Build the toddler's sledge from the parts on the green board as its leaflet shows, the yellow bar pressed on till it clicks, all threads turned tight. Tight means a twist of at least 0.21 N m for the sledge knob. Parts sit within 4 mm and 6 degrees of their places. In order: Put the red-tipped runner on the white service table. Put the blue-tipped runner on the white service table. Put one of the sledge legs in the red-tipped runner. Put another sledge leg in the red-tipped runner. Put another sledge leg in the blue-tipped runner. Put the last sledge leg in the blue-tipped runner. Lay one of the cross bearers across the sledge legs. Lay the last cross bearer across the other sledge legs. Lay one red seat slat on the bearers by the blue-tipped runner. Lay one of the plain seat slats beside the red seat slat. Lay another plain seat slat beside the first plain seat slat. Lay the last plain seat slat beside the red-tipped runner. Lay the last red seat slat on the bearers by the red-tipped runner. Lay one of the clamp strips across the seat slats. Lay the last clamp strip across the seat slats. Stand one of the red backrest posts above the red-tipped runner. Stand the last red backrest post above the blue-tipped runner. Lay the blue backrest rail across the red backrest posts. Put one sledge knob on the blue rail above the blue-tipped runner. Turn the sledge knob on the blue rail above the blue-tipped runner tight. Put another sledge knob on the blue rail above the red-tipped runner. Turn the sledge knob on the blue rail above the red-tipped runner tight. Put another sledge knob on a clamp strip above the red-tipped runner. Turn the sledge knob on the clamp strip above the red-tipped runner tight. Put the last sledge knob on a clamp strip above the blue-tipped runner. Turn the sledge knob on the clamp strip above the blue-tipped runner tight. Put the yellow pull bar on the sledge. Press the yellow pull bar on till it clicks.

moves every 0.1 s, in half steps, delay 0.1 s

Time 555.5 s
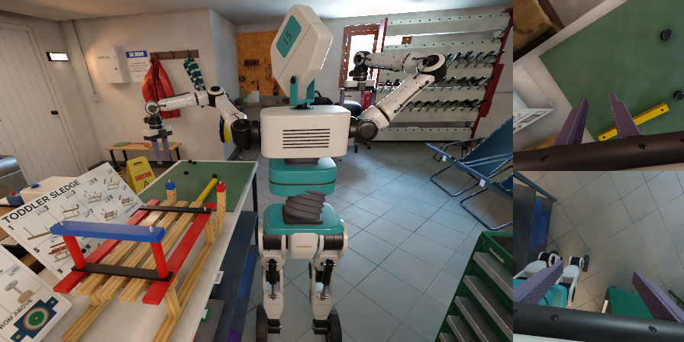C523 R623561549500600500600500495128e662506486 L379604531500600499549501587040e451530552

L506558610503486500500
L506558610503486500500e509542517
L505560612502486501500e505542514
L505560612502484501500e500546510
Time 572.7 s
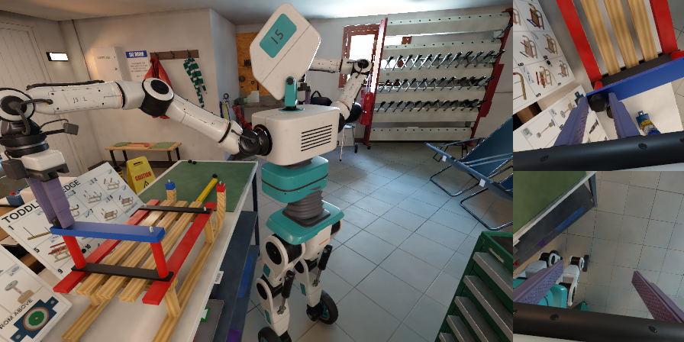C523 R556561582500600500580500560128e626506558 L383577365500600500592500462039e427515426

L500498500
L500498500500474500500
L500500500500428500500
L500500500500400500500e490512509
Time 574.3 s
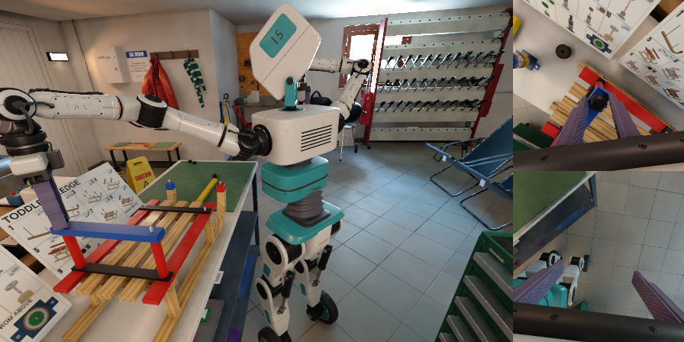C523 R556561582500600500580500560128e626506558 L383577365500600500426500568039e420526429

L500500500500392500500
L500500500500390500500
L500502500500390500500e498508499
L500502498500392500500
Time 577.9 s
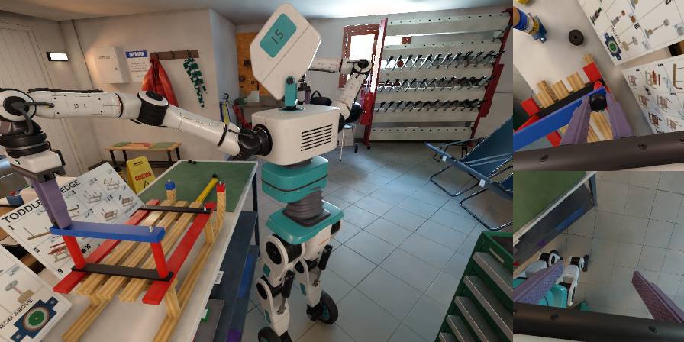C523 R556561582500600500580500560128e626506558 L383577365500600500418500558029e421523429

L500500498498602500500
L500500498498602500500
L500500498498602500500
L500500498498602500500
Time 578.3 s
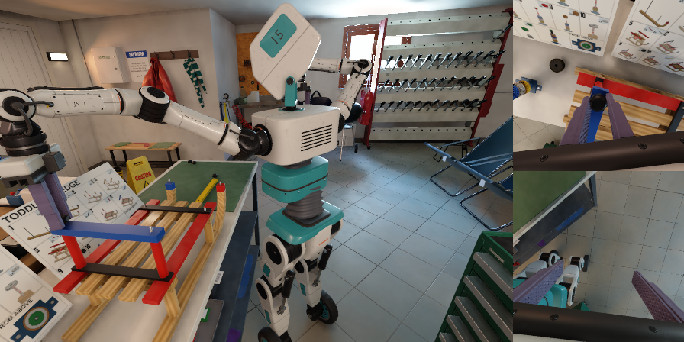C523 R556561582500600500580500560128e626506558 L383577365500600500483500599029e423520428

L500500498498602500500
L498500499498602500500e509486496
L498500499498602500500
L500500498498600500500
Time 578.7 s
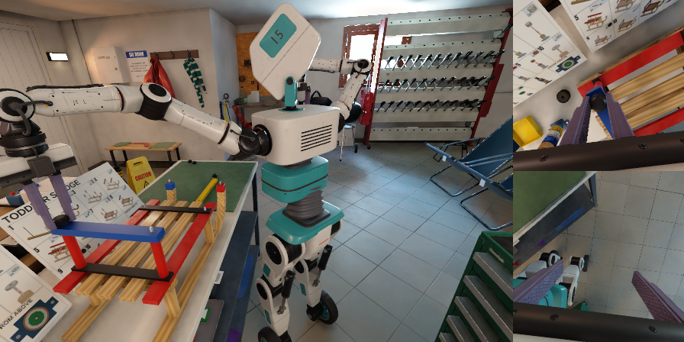C523 R556561582500600500580500560128e626506558 L383578365500600500558500581029e425518427

L500500498498600500500e499500504
L500500500498602500500
L500500500498602500500
L500500500498602500500
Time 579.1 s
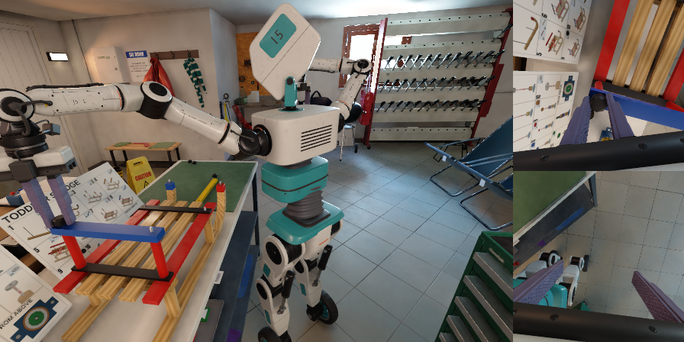C523 R556561582500600500580500560128e626507558 L383578365500600500599500517029e426517427

L500500500498594500500
L498500500500558500500e509490496
L500500500500520500500
hold
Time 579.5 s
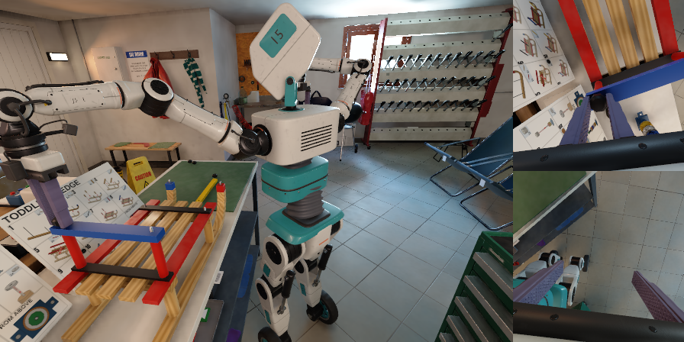C523 R556561582500600500580500560128e626506558 L383578365500600500593500462029e427515425

hold
L500500500498500500510
hold
hold
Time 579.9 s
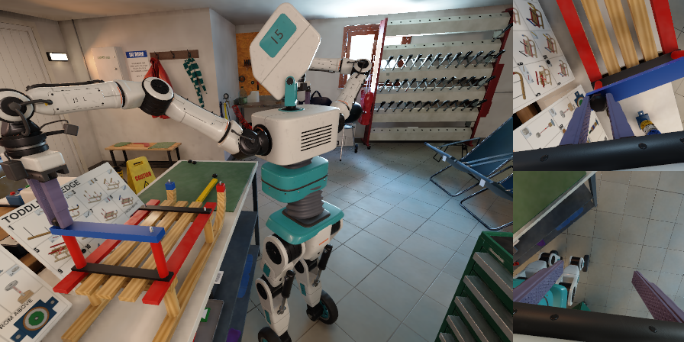C523 R556561582500600500580500560128e626506558 L383578365500600500592500462029e428514426

hold
L498500500500492500500
L500500500500452500500
L500500498500410500500
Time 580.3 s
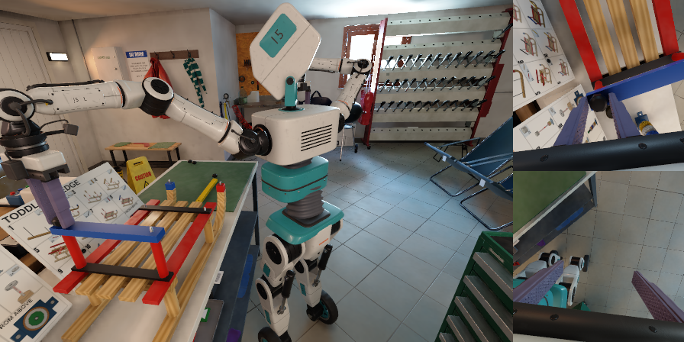C523 R556561582500600500580500560128e626506558 L383578365500600499597500477039e427515427

L500500500500394500500e491512504
L500500500500392502500
L500498500500390502500
L500500500500390500500
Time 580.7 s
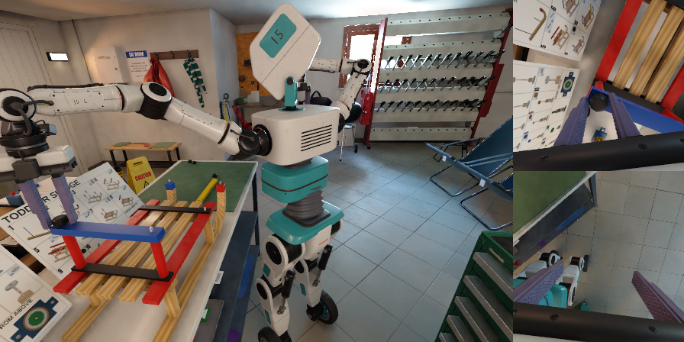C523 R556561582500600500580500560128e626506558 L383577365499600499588501548039e425517428

L500500500500392500500e490514502
L500500500502392500500
L500500500502390501500
L500500500500390500500e491512504
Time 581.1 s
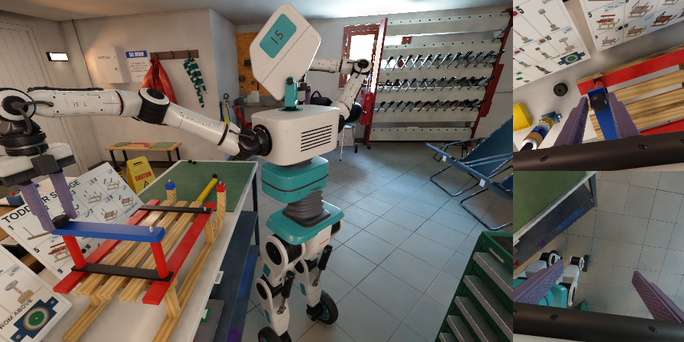C523 R556561582500600500580500560128e626507558 L383577365500600500523500597039e423521428

L500500502500392500500
L500500502500392500500
L500500500500390500500e496512499
L500500498500390502500
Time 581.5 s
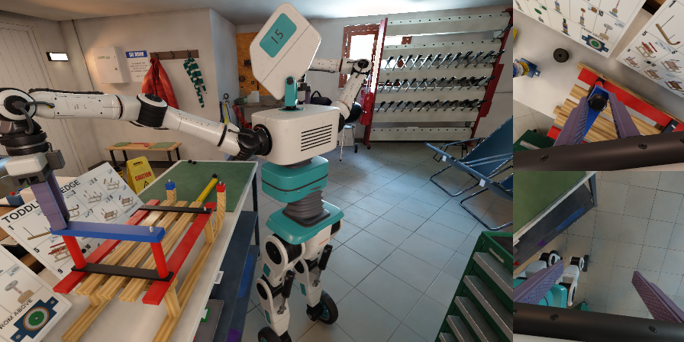C523 R556561582500600500580500560128e626506558 L383577365500600499442501582039e420525430

L500498500500390502500
L500500502502390500500e496510499
L500500500502392500500
L500500500500392502500
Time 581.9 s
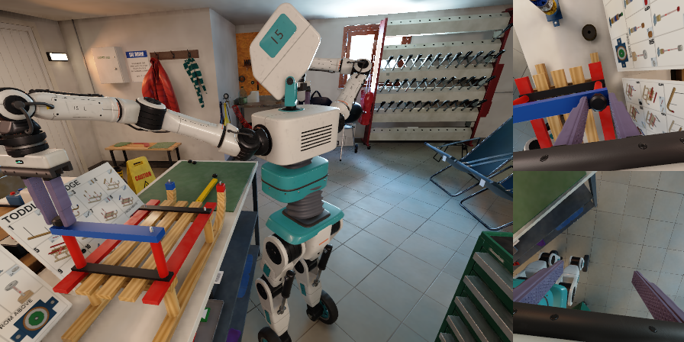C523 R556561582500600500580500560128e626506558 L383577365500600500401500511039e419527429

L500500500500390502500
L500500500500390500500e498506499
L500500500500390500500
L498500500500392502500
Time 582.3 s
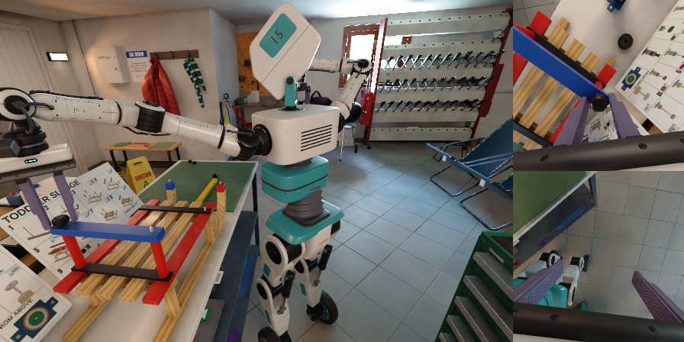C523 R556561582500600500580500560128e626506558 L383577365500600500426500433039e418529429

L500500500500392500500
L500500500500390500500e500504498
L500500500500390502500
L500498500500398502483
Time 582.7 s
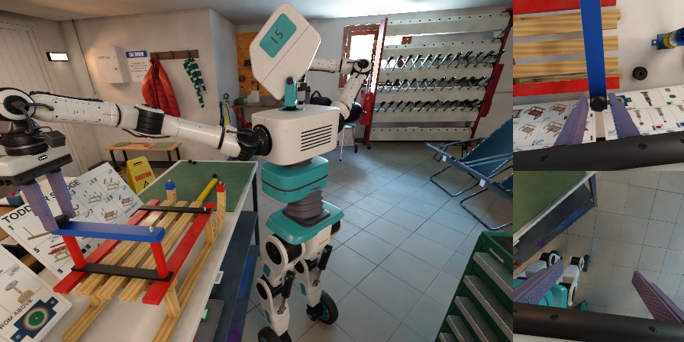C523 R556561582500600500580500560128e626506558 L383577365500600500501500400039e417531429

L500500500500438500500
L500500500500480500500
hold
hold
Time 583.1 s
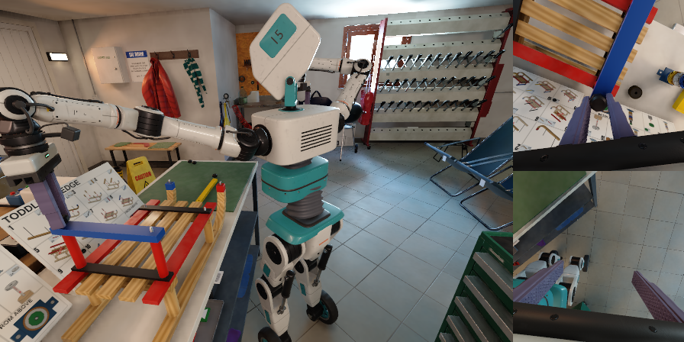C523 R556561582500600500580500560128e626506558 L383577365500600500539500408029e417532429

hold
L500500500500500500492
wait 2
L500500500500544500500e509474504
L500500500500588500500
L500500500500600500500
L500500500500600500500e504490501
